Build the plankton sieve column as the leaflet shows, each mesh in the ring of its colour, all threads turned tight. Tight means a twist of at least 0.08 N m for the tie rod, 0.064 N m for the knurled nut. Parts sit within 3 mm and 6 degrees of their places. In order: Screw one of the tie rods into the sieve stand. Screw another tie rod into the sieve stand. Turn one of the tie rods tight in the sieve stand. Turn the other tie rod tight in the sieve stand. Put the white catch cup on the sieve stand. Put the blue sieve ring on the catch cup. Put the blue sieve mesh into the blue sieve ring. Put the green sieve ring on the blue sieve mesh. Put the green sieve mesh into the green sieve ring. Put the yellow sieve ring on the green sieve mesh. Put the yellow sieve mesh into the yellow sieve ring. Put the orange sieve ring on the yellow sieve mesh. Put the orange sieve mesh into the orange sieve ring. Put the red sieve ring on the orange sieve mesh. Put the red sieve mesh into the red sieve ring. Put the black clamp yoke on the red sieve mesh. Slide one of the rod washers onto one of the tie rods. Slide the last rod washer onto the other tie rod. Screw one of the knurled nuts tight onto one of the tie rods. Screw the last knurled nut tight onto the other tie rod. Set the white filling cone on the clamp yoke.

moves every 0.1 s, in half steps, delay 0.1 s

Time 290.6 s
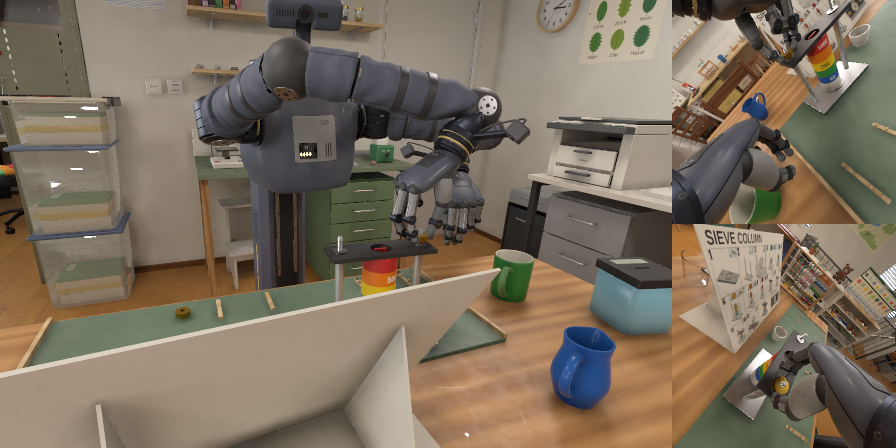C518 R540551401500600500410500456022t515528624i524565625m506565624r490543556l478542551e485488417 L565568444500600500496500600011t515466624i524440626m506440626r490460566l479461559e612520534

R500500500500494500500t500497500i500503500m500503500e501486506
R500500500500488500500t500498500m500502500e499482506
R500500500500478500500i500502500r500499502l500499501
R500498500500448500500t500499500m500501501r500498504l500499504
R498498500500414500500t500499500i500501500r500497505l500499503
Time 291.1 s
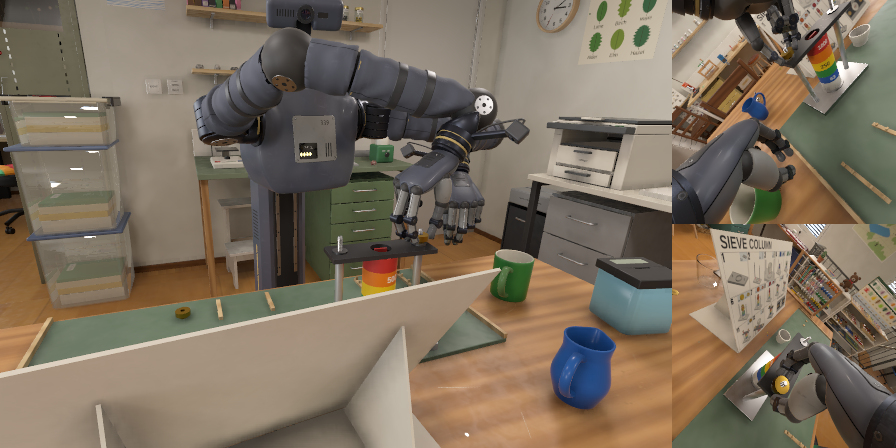C518 R540552401500600500418500442028t515525624i524569625m506568624r490542557l478541552e483483417 L565568444500600500496500600011t515466624i524440626m506440626r490460566l479461559e612520534

R498498500500398500500t500499500r500497504l501498503
R500498500500396498500m500501500r500499503l501498503
R500500500500396498500r500500502e418482468
R500500500500396500500r500500502
R498500502500396500500r500500502l500500502e408502468
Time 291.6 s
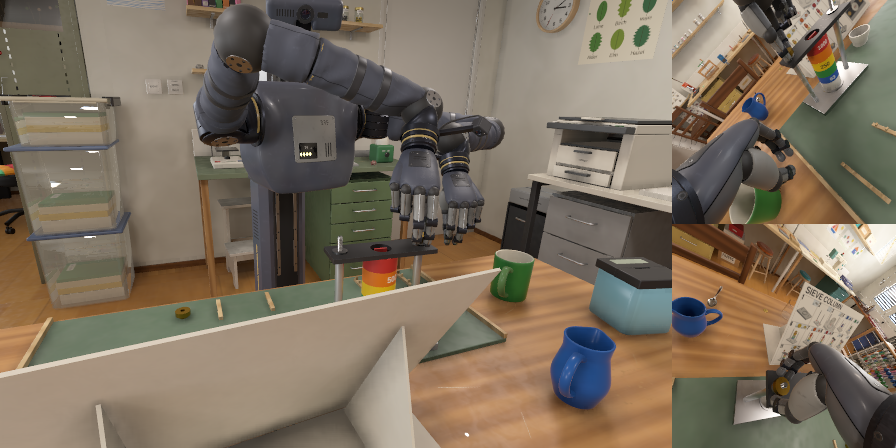C518 R540551400500600500492500400030t515525624i524569625m506569625r490539563l479539557e467478410 L565568444500600500496500600011t515466624i524440626m506440626r490460566l479461559e612520534

R498498500502396500500r500500502
R498498500502400500500e411522473
R498500498500404498500r500501501l500501501
R500500498500412498500r500501501e440528485
R500502498502422498500
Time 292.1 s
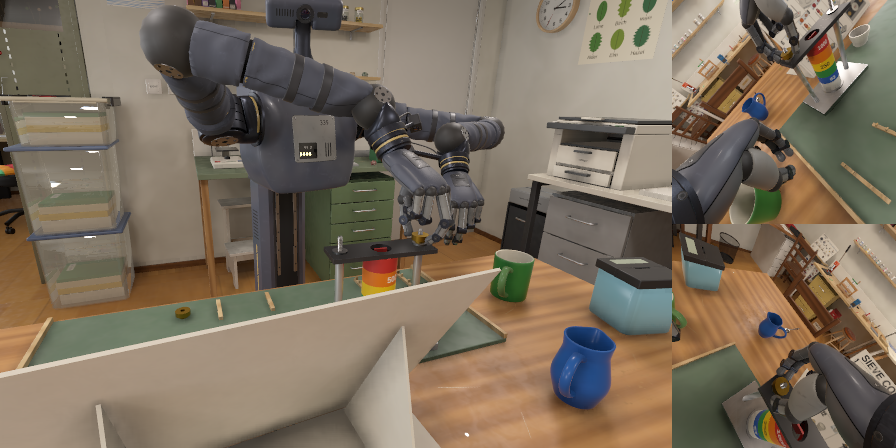C518 R540551401499600500578501438030t515525624i524569625m506570625r490540565l478539559e443482402 L565568444500600500496500600011t515466624i524440626m506440626r490460566l479461559e612520534

R500500498502428498500
R500500498502428498500
R500500498502428500500e494580480
R500502498500432500500e510596481
R500502498500456498500t500499500
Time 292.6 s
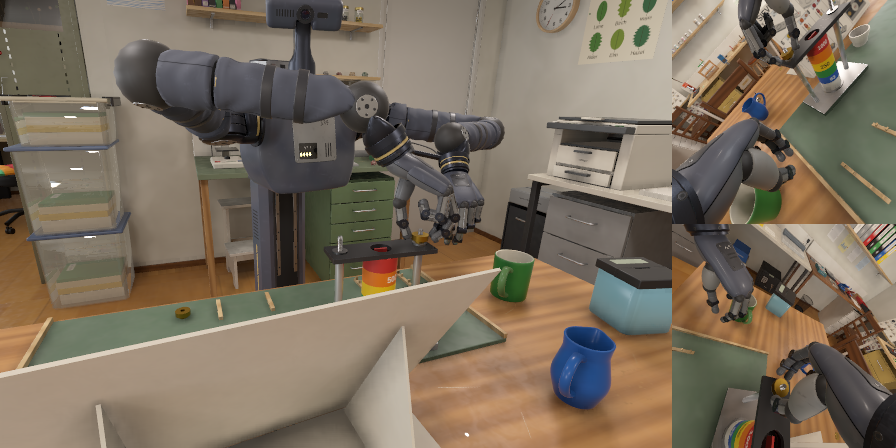C518 R540551401499600500599501512030t515525624i524569625m506570625r490540566l478539559e437501397 L565568444500600500496500600011t515466624i524440626m506440626r490460566l479461559e612520534

R500500500500482498500
R500498502500496500500
hold
Rt500502500i500497500m500497500
R498502498500502500500t500510500i500495500m500496500
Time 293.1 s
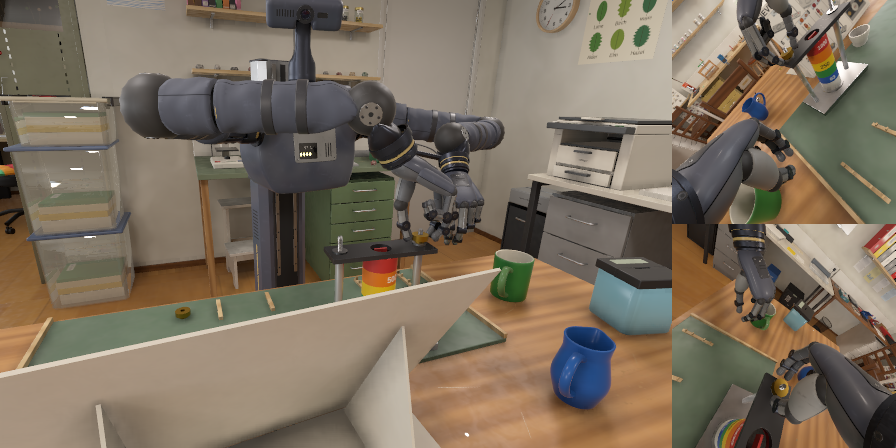C518 R540551401500600500597500525031t515524624i524569625m506570625r490540566l478539559e438504397 L565568444500600500496500600011t515466624i524440626m506440626r490460566l479461559e612520534

R498502498500504502500i500495500m500496500
R498502500500504502500t500498500i500495500m500495500
R500502500500506500500i500497500m500495500
R500502500500512500500t501508498i499497499m500498499
R498500500500522500500t501519496i498494498m500495497r500500497l501500498
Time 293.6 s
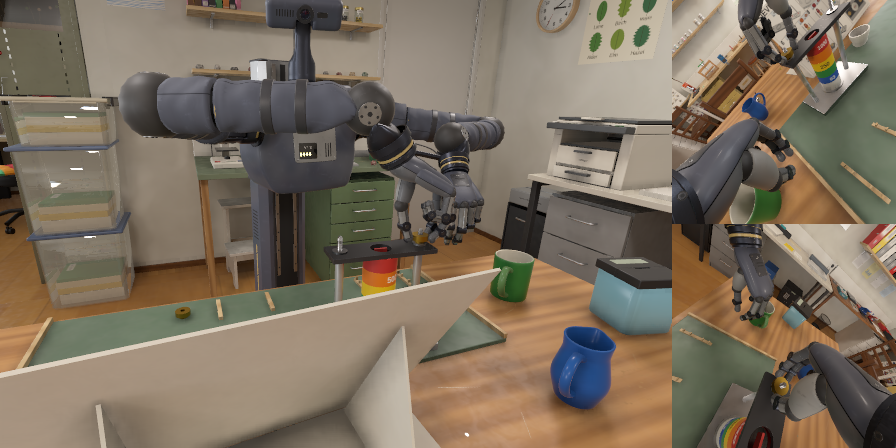C518 R540551400499600500598500521023t515525624i524563626m506564626r490540566l478539559e437503397 L565568444500600500496500600011t515466624i524440626m506440626r490460566l479461559e612520534

R498500500500544500500t502522494i498492497m499493496
R500500500498566500500i499491497m499491496r500500497l501501497
R500500498498576500500m499489496r500500497
R500500498500578500500t507521494i498490497m500488496r500500497l500500498e514484503
R501500496500580500500t510521494r500500497l500500498
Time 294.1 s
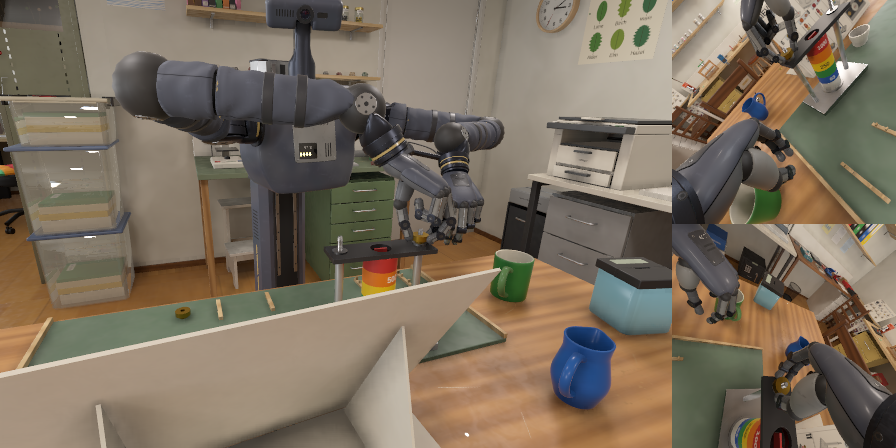C518 R539552401499600500595501469018t509531623i525562625m506565625r490540561l479540556e437496398 L565568444500600500496500600011t515466624i524440626m506440626r490460566l479461559e612520534

R501500496500588500500t513521493i497490496r500500497l500500498
R500498500500584500500i497489496l500501498
R501498504498550500500t514521493i497488496m499492497r500501498l500501498
Rt517520494i497487496l500501498
R503498505502504500500t517520493m500496498r500501498
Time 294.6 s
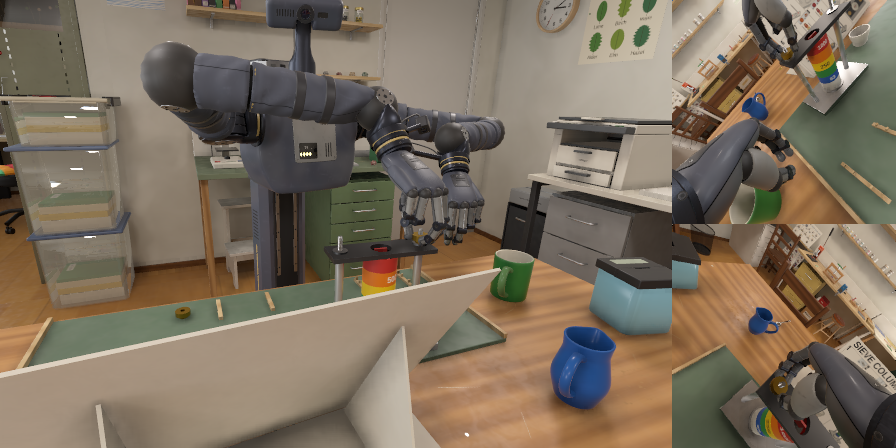C518 R539552400500600499559499419014t507533623i524563625m506559623r490541558l478541552e446493399 L565568444500600500496500600011t515466624i524440626m506440626r490460566l479461559e612520534

hold
Rt515520493i497485495m500498499r499501499
R507498507500498500500t511514496i497489497
R509498508t503504499i499497499m500499500r500500501
R509496508t500499500i500501500m500501500r501499500
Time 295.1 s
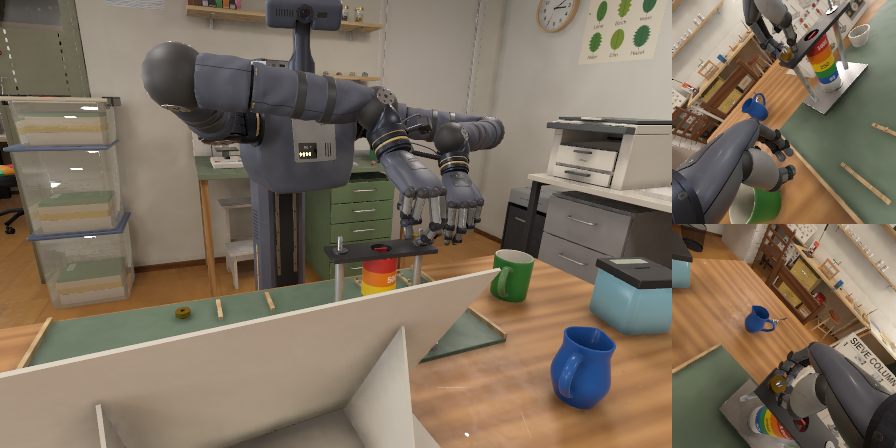C518 R538552399500600499558500419013t509533623i524564625m506558623r490542556l478541551e446493399 L565568444500600500496500600011t515466624i524440626m506440626r490460566l479461559e612520534

R507496507t501498500i501502500m500502500
Rt502497500i500504500m500503500
Rt503496500i500505500m500505500r500500501l500500501
R503496505t507492501i499506500m500510501r499500503l501498503
R502486502t508493501m500511502r499499503l501498505
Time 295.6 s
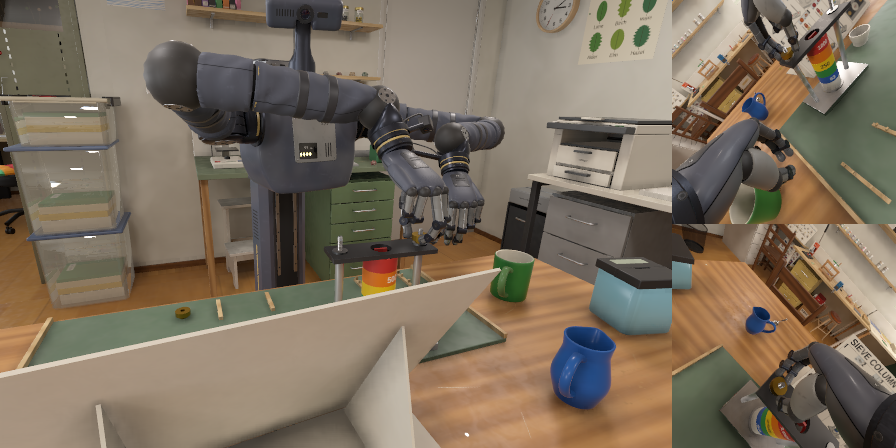C518 R539551400500600499558500419025t509527623i525569625m506564623r491541557l478541552e447493399 L565568444500600500496500600011t515466624i524440626m506440626r490460566l479461559e612520534

R496470501t505496501r500499506l500499504
R481448503m500502501
R462440505502498500500r500499503l500500502
R431460509500488500500r500500502e424484502
R404490512500478502500l500500502e392500502
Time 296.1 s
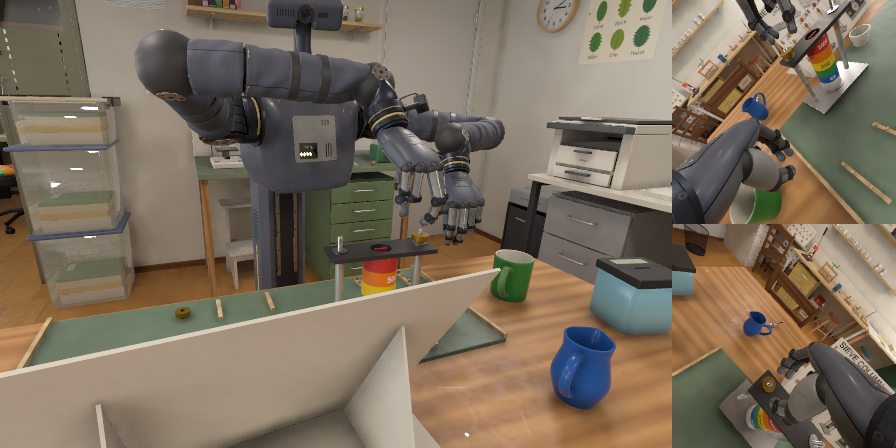C518 R535541401500600500559500419036t515521625i524572625m506572625r490540564l478540557e442489400 L565568444500600500496500600011t515466624i524440626m506440626r490460566l479461559e612520534

R394510512502472500500r500501502e377520507
R396520511502468500500
R398526511500468502500l501500501
R400530514500468502500
R400536514502466500500
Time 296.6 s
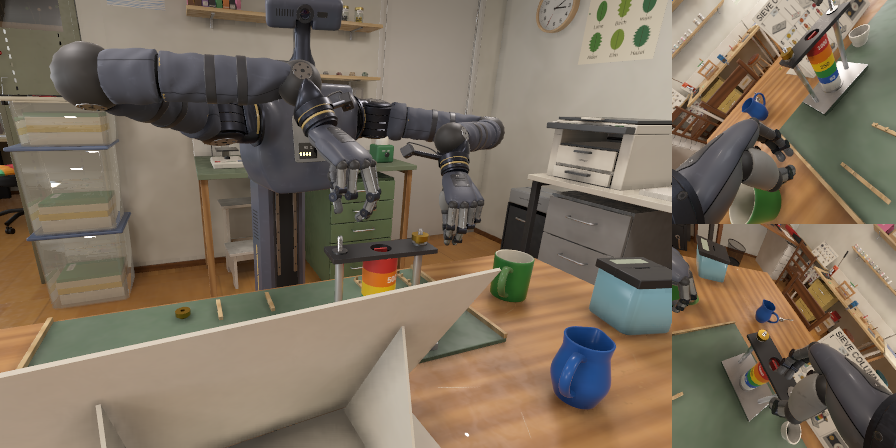C518 R505544404499600499580500440036t515521625i524572625m506572625r490540566l479540559e402497405 L565568444500600500496500600011t515466624i524440626m506440626r490460566l479461559e612520534

R400540512502466500500
R402542510502468500500
R404544510502468500500
R406548511500468502500
R408550511500466502500
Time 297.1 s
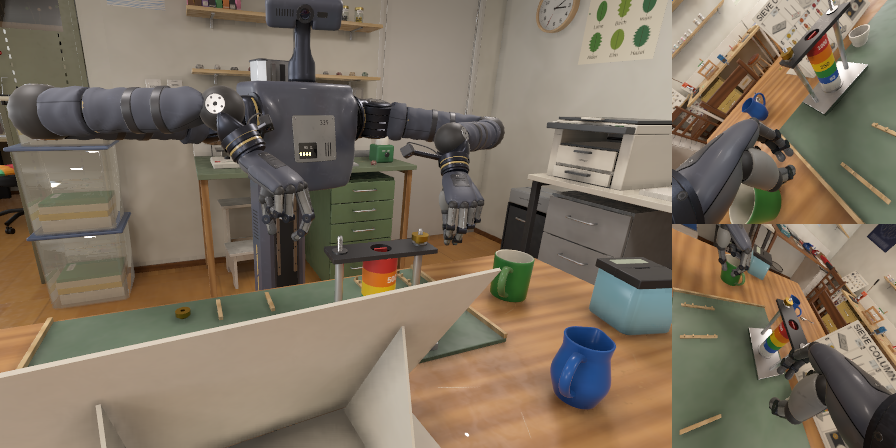C518 R477556407500600500595500468036t515521625i524572625m506572625r490540566l479540559e373511426 L565568444500600500496500600011t515466624i524440626m506440626r490460566l479461559e612520534

R410554512500466500500
R411558510500468500500e453526585
R411558510500468502500e463524576
R415560510500466502500e474518564
R415562510500466502500e479512557
